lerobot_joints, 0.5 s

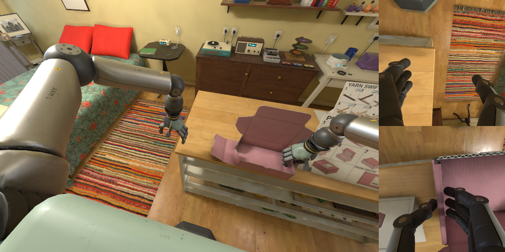R joints 91 50 -119 81 -57 6 34, 574 -381 877, 7 6 -100, 3 100 6, 12, tips 0 -16 145, 23 13 146, 0 13 146, -23 13 146. L joints 100 31 -120 95 -70 3 63, 539 220 937, 0 11 -99, 0 99 11, 112, tips 0 66 145, 23 -64 147, 0 -64 147, -23 -63 146. Torso joints 807. Base. Head 15 49. Camera 128 20 1532, 63 17 -76, 26 -97 0
{"right_j1.pos": 91.5, "right_j2.pos": 50.4, "right_j3.pos": -119.2, "right_j4.pos": 81.0, "right_j5.pos": -57.3, "right_j6.pos": 5.9, "right_j7.pos": 34.2, "right_grip.pos": 9, "right_thumb_x.pos": 0.0, "right_thumb_y.pos": -16.0, "right_thumb_z.pos": 144.8, "right_index_x.pos": 23.0, "right_index_y.pos": 12.6, "right_index_z.pos": 146.3, "right_middle_x.pos": 0.0, "right_middle_y.pos": 13.4, "right_middle_z.pos": 146.4, "right_ring_x.pos": -23.0, "right_ring_y.pos": 13.5, "right_ring_z.pos": 146.2, "left_j1.pos": 100.0, "left_j2.pos": 30.9, "left_j3.pos": -119.9, "left_j4.pos": 95.4, "left_j5.pos": -70.3, "left_j6.pos": 3.2, "left_j7.pos": 63.0, "left_grip.pos": 89, "left_thumb_x.pos": 0.0, "left_thumb_y.pos": 65.7, "left_thumb_z.pos": 145.1, "left_index_x.pos": 23.0, "left_index_y.pos": -63.6, "left_index_z.pos": 147.1, "left_middle_x.pos": 0.0, "left_middle_y.pos": -63.8, "left_middle_z.pos": 146.7, "left_ring_x.pos": -23.0, "left_ring_y.pos": -63.5, "left_ring_z.pos": 146.4, "t1.pos": 807.2, "forward.pos": 0.0, "left.pos": 0.0, "turn_left.pos": 0.0, "pan.pos": 15.0, "tilt.pos": 49.2}

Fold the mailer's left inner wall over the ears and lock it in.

{"right_j1.pos": 91.5, "right_j2.pos": 50.4, "right_j3.pos": -119.2, "right_j4.pos": 81.0, "right_j5.pos": -57.3, "right_j6.pos": 5.9, "right_j7.pos": 34.2, "right_grip.pos": 6, "right_thumb_x.pos": 0.0, "right_thumb_y.pos": -17.0, "right_thumb_z.pos": 144.8, "right_index_x.pos": 23.0, "right_index_y.pos": 12.0, "right_index_z.pos": 146.6, "right_middle_x.pos": 0.0, "right_middle_y.pos": 8.9, "right_middle_z.pos": 146.7, "right_ring_x.pos": -23.0, "right_ring_y.pos": 6.3, "right_ring_z.pos": 146.4, "left_j1.pos": 100.0, "left_j2.pos": 30.9, "left_j3.pos": -119.9, "left_j4.pos": 95.4, "left_j5.pos": -70.3, "left_j6.pos": 3.2, "left_j7.pos": 63.0, "left_grip.pos": 89, "left_thumb_x.pos": 0.0, "left_thumb_y.pos": 65.5, "left_thumb_z.pos": 145.1, "left_index_x.pos": 23.0, "left_index_y.pos": -63.9, "left_index_z.pos": 147.0, "left_middle_x.pos": 0.0, "left_middle_y.pos": -63.7, "left_middle_z.pos": 146.3, "left_ring_x.pos": -23.0, "left_ring_y.pos": -63.7, "left_ring_z.pos": 146.3, "t1.pos": 807.2, "forward.pos": 0.0, "left.pos": 0.0, "turn_left.pos": 0.0, "pan.pos": 15.0, "tilt.pos": 49.2}
